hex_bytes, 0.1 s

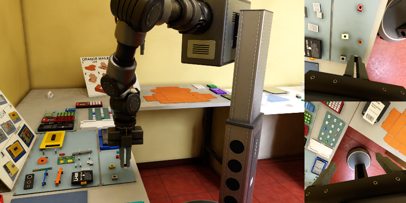R -90 140 1509, 0 100 0, 54 0 84, 110. L -82 432 789, -1 100 0, 98 1 20, 8. Base. Camera 476, 0 27 96, 100 -2 0

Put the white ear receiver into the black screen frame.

80080080080080080000094E7B97EF8567E47FCFFF8028007FD
